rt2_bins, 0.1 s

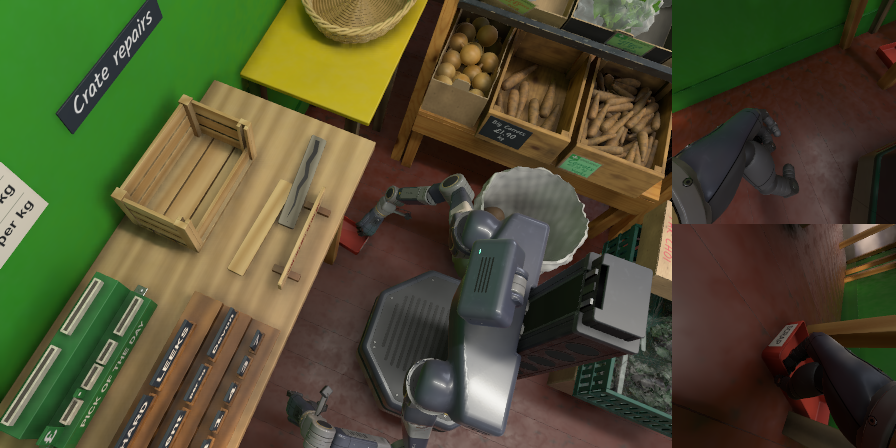R 399 -391 26, 46 -11 -88, 4 99 -10, 0, tips 15 40 124, 17 52 125, 7 51 124, -10 43 56, -22 42 51. L 340 321 347, -27 -34 -90, -96 3 27, 30, tips 16 -16 107, 16 -78 107, 6 -44 74, -10 -40 66, -22 -39 60. Camera 326 401 1883, 9 -38 -92, -93 -36 6

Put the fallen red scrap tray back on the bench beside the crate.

0 120 127 128 129 129 129 255 128 128 128 128 128 128 128 128 128 128 128 128 128 128 128 128 128 128 128 128 128 176 128 128 128 128 128 128 128 128 128 128 128 128 128 128 128
